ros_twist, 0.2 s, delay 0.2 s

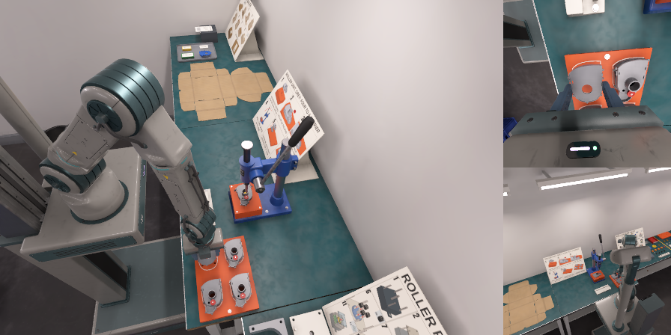R 349 -183 61, -2 1 -100, 100 0 -2, 57. Camera 398 -526 888, 16 62 -77, 98 -22 2

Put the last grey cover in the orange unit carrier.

twist: {linear: {x: 0.004, y: 0.001, z: -0.085}, angular: {x: -0.03, y: 0.04, z: 0.00}}
gripper: {position: 0.048}
